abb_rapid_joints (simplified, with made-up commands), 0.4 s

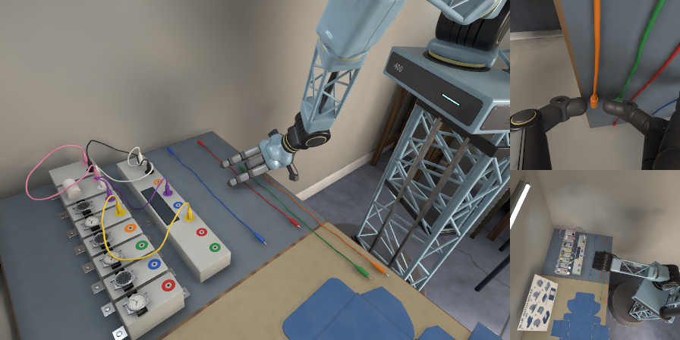R joints -32 71 -26 133 20 -33 -16, 532 -100 9, 37 -46 -81, 89 44 16, 21, tips 0 -23 157, 30 125 157, 0 21 160, -30 125 157. Torso joints 694. Base. Camera 756 662 612, -22 -76 -61, -97 21 9
MoveAbsJ [-32.5,71.2,-25.5,132.7,20.2,-32.6,-15.7], v10, fine, tool0;
g_MoveTo 21.2;
Set_thumb [0.0,-23.1,157.3];
Set_index [30.3,125.0,156.7];
Set_middle [0.0,21.4,160.1];
Set_ring [-30.3,124.7,156.6];
Set_torso [694.5];
Set_base [0.0,0.0,0.0];

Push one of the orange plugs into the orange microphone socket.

MoveAbsJ [-32.5,71.3,-25.5,132.6,20.3,-32.7,-15.6], v10, fine, tool0;
g_MoveTo 11.3;
Set_thumb [0.0,-18.7,158.0];
Set_index [30.3,125.2,157.0];
Set_middle [0.0,16.4,160.1];
Set_ring [-30.3,124.2,156.7];
Set_base [-0.2,0.0,0.0];
